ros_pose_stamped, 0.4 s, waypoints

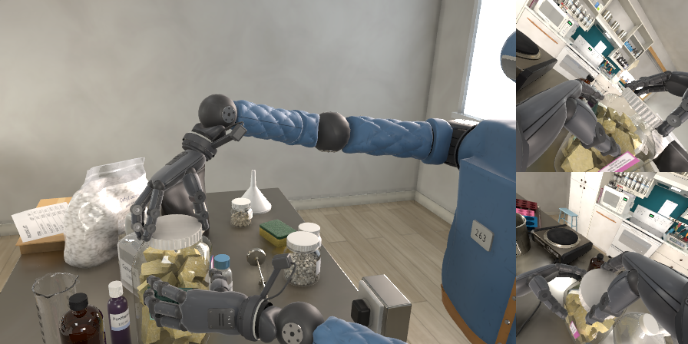R 737 -92 219, -5 28 -96, 96 27 3, 92, tips 15 -1 125, 29 106 123, 6 110 122, -18 103 122. L 734 -37 142, 27 -96 -12, -96 -26 -4, 94, tips 17 7 123, 28 -100 125, 6 -106 125, -17 -98 121. Camera 764 620 559, -22 -92 -32, -97 23 1
right_pose: {position: {x: 0.7373, y: -0.0920, z: 0.2190}, orientation: {x: -0.597, y: -0.790, z: -0.098, w: 0.103}}
right_gripper: {position: 0.0922}
right_thumb: {thumb_x: 0.0151, thumb_y: -0.0007, thumb_z: 0.1249}
right_index: {index_x: 0.0291, index_y: 0.1063, index_z: 0.1233}
right_middle: {middle_x: 0.0056, middle_y: 0.1097, middle_z: 0.1221}
right_ring: {ring_x: -0.0176, ring_y: 0.1034, ring_z: 0.1219}
left_pose: {position: {x: 0.7336, y: -0.0371, z: 0.1425}, orientation: {x: 0.587, y: -0.465, z: 0.536, w: 0.390}}
left_gripper: {position: 0.0936}
left_thumb: {thumb_x: 0.0168, thumb_y: 0.0072, thumb_z: 0.1232}
left_index: {index_x: 0.0285, index_y: -0.1004, index_z: 0.1248}
left_middle: {middle_x: 0.0056, middle_y: -0.1055, middle_z: 0.1252}
left_ring: {ring_x: -0.0172, ring_y: -0.0984, ring_z: 0.1211}

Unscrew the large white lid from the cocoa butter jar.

right_pose: {position: {x: 0.7348, y: -0.0890, z: 0.2211}, orientation: {x: -0.582, y: -0.801, z: -0.092, w: 0.110}}
right_gripper: {position: 0.0771}
right_thumb: {thumb_x: 0.0195, thumb_y: 0.0274, thumb_z: 0.1261}
right_index: {index_x: 0.0273, index_y: 0.0801, index_z: 0.1286}
right_middle: {middle_x: 0.0056, middle_y: 0.1004, middle_z: 0.1233}
right_ring: {ring_x: -0.0177, ring_y: 0.0998, ring_z: 0.1227}
left_pose: {position: {x: 0.7340, y: -0.0379, z: 0.1426}, orientation: {x: 0.588, y: -0.465, z: 0.536, w: 0.389}}
left_gripper: {position: 0.0785}
left_thumb: {thumb_x: 0.0178, thumb_y: 0.0027, thumb_z: 0.1242}
left_index: {index_x: 0.0286, index_y: -0.1001, index_z: 0.1255}
left_middle: {middle_x: 0.0056, middle_y: -0.1053, middle_z: 0.1252}
left_ring: {ring_x: -0.0169, ring_y: -0.0985, ring_z: 0.1211}
